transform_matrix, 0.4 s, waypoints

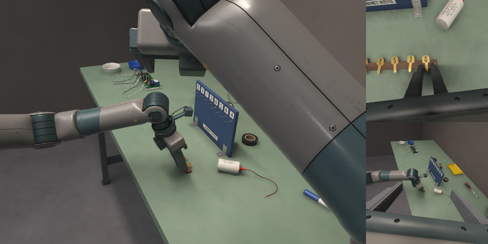R 542 -106 487, 61 55 -57, 68 -73 3, 128. L 769 118 19, 36 -9 -93, -24 -97 0, 20. Camera 183 -432 667, 62 59 -51, 71 -70 5
right matrix: 0.399 0.682 0.613 0.542 0.403 -0.731 0.551 -0.106 0.824 0.027 -0.566 0.487; gripper: 0.128
left matrix: 0.901 -0.240 0.361 0.769 -0.222 -0.971 -0.092 0.118 0.373 0.003 -0.928 0.019; gripper: 0.020

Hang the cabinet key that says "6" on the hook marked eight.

right matrix: 0.399 0.682 0.613 0.542 0.403 -0.731 0.551 -0.106 0.824 0.028 -0.566 0.487
left matrix: 0.901 -0.241 0.360 0.770 -0.223 -0.971 -0.092 0.118 0.372 0.002 -0.928 0.019; gripper: 0.000
